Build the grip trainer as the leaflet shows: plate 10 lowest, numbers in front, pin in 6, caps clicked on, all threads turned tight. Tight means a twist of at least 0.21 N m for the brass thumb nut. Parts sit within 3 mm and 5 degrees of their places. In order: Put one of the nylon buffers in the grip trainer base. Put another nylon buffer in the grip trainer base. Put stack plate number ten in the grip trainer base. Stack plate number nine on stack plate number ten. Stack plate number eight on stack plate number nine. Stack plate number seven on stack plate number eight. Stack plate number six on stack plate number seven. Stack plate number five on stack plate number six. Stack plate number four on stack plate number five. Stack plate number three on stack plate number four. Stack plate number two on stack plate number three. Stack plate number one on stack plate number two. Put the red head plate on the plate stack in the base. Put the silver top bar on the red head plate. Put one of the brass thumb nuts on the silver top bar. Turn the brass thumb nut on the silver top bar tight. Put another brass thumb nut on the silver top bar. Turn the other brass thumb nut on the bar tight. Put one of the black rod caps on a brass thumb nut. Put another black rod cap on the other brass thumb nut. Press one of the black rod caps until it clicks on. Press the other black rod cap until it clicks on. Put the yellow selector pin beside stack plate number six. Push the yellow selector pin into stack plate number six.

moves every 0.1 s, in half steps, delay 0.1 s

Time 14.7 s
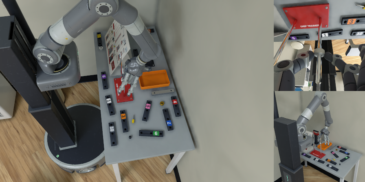C557 R490760440448585496507500400025t500474676i530603672m500522678r470603672e481618423

R498610502t500508497i500496502m500488496r500494503
R498610500i500496502
R498608502i500495502r500497502e547586499
R500594502e537578497
R498572500e526558503
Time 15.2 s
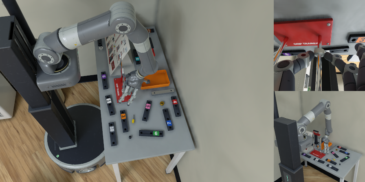C557 R490790440448585496506500400024t500475675i530596676m500522678r470596676e495641425

R498546500e515538505
R498526500e508520502
R498512500t500503499m500494498e504510501
R500504500t500501500m500500501e500502500
Rt500498500m500502500e500502500
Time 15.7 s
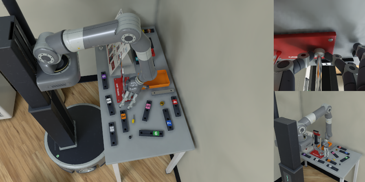C557 R490799440448586497506500400025t500475675i530595676m500523678r470595676e497647425

Rt500497500m500502500
R500502500500500500500t500495500m500503499
Rt500493501i500509496m500506500r500508496
Rt500491501i500519490m500507500r500517491
Rt500491501i500520488m500505500r500523486
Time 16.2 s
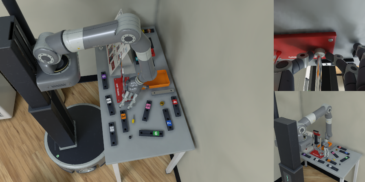C557 R490800440448586497506500400032t500472675i530599674m500528678r470599674e497647425

R504498501t500491501i500516489r500516489
R510486502i500513490r500512491
R518466504500498500500t500494501i500509493r500508493
R524438505500492500500t500501500i500506495r500506495
R523414507500482500500t500503500
